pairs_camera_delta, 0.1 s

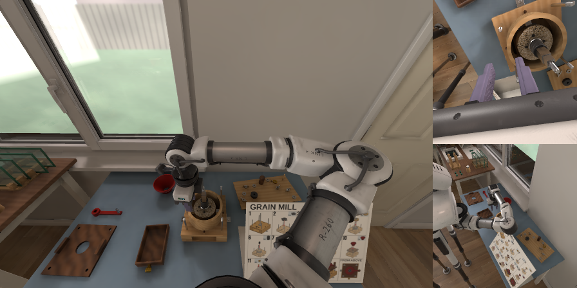R -87 196 505, -1 80 60, 11 -60 79, 32. Base. Camera 721, 0 -80 -60

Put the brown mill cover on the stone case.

position x=-52 y=+4 z=-2 rotation rx=+0.0 ry=+6.8 rz=+5.1 | base forward=+0 left=+0 turn_left=+0.0
